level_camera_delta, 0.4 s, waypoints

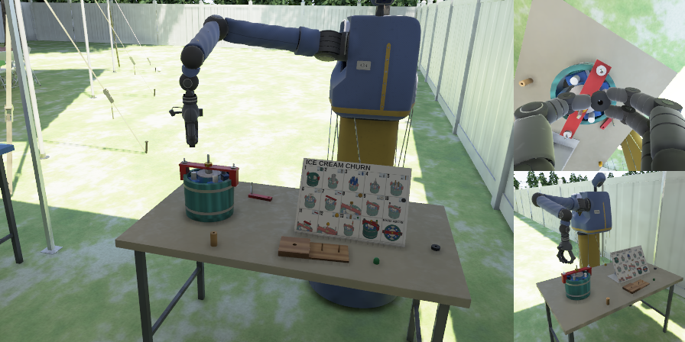R -262 527 1729, 1 100 4, -14 -4 99, 20, tips 0 -23 158, 15 20 160, -15 19 160. Base. Camera 822, 0 35 94, 100 -1 0

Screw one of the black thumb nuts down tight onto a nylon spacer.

R483537500500500501486t500508496i500493497m500493497 B500500500
